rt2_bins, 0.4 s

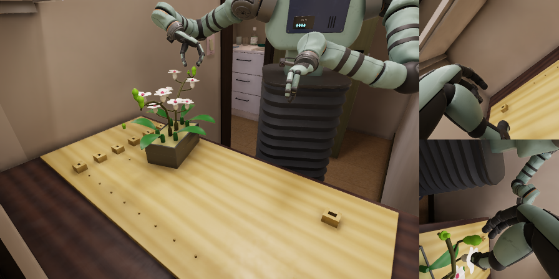R 164 -423 305, 50 10 -86, -9 99 6, 33, tips 12 17 104, 20 62 105, 5 62 105. L 383 -100 258, 44 -20 -88, -84 24 -48, 39, tips 13 -4 96, 13 -75 97, 5 -36 62. Base. Camera 1007 -193 474, -85 -17 -49, -19 98 -3

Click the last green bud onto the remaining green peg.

0 143 84 144 118 135 88 151 128 128 128 128 128 128 128 128 128 128 128 128 128 128 128 132 128 128 128 128 128 128 128 128 128 128 128 128
